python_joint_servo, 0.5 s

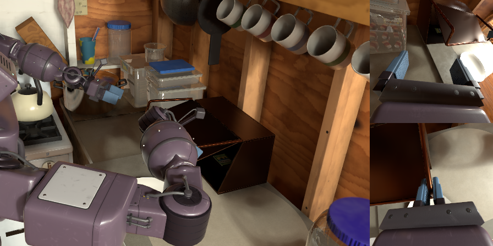R joints 80 50 -63 117 39 -89 -98, 643 -92 186, 73 -2 -68, -3 -100 1, 11. L joints 1 103 -9 124 -47 -2 -30, 557 373 189, 80 -50 -33, -46 -87 19, 94. Torso joints 232. Camera 139 -961 778, 42 79 -44, 89 -44 6
right.servo_j([1.400, 0.877, -1.092, 2.041, 0.689, -1.557, -1.718])
right.gripper.move(0.011)
left.servo_j([0.009, 1.796, -0.149, 2.158, -0.813, -0.038, -0.515])
left.gripper.move(0.094)
torso.move(0.232)

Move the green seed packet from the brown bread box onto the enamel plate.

right.servo_j([1.447, 0.884, -1.054, 2.017, 0.772, -1.579, -1.754])
right.gripper.move(0.009)
left.servo_j([0.006, 1.795, -0.147, 2.158, -0.814, -0.037, -0.516])
